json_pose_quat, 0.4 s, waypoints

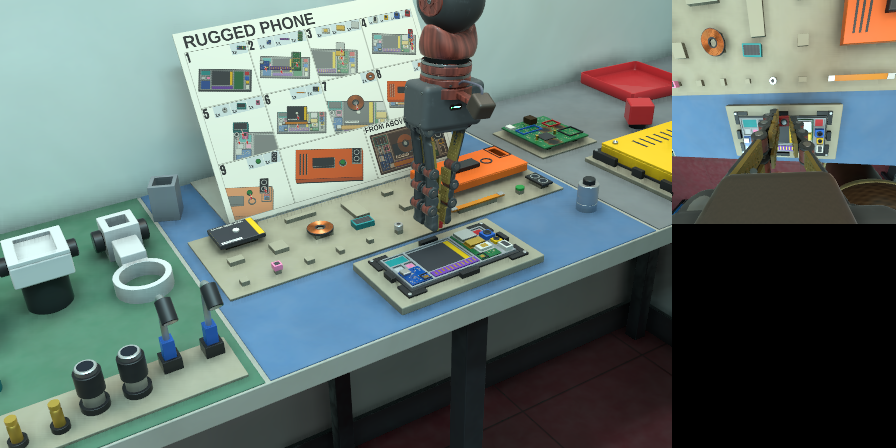R 426 353 58, -5 10 -99, 12 -99 -10, 16. Camera -375 778 545, 83 -29 -48, -36 -93 -6
{"arm": {"position": [0.426, 0.353, 0.058], "rotation": [0.051, -0.997, -0.059, 0.023], "gripper": 0.016}}

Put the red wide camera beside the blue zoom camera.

{"arm": {"position": [0.418, 0.290, 0.048], "rotation": [0.057, -0.996, -0.059, 0.029], "gripper": 0.015}}
